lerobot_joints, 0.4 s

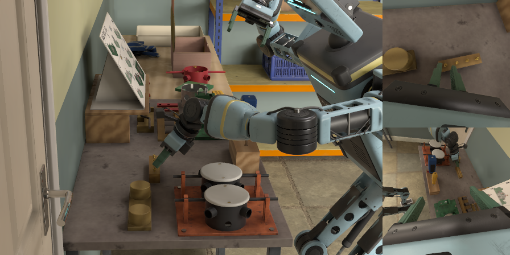R joints 65 80 23 134 -55 86 -24, 324 -281 1171, 45 62 -64, 89 -24 40, 110. L joints 118 22 -94 82 -110 55 35, 669 33 885, 48 -31 -82, -54 -84 0, 21. Torso joints 365. Camera 950 1637 1630, -21 -91 -37, -98 22 2
{"right_j1.pos": 64.8, "right_j2.pos": 79.8, "right_j3.pos": 23.4, "right_j4.pos": 134.2, "right_j5.pos": -54.8, "right_j6.pos": 85.6, "right_j7.pos": -24.0, "right_grip.pos": 100, "left_j1.pos": 118.3, "left_j2.pos": 21.9, "left_j3.pos": -94.4, "left_j4.pos": 82.3, "left_j5.pos": -110.2, "left_j6.pos": 54.5, "left_j7.pos": 34.5, "left_grip.pos": 19, "t1.pos": 365.2}

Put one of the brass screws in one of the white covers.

{"right_j1.pos": 64.8, "right_j2.pos": 79.8, "right_j3.pos": 23.4, "right_j4.pos": 134.2, "right_j5.pos": -54.8, "right_j6.pos": 85.6, "right_j7.pos": -24.0, "right_grip.pos": 100, "left_j1.pos": 116.7, "left_j2.pos": 19.5, "left_j3.pos": -94.5, "left_j4.pos": 77.6, "left_j5.pos": -110.3, "left_j6.pos": 52.9, "left_j7.pos": 32.5, "left_grip.pos": 19, "t1.pos": 365.2}
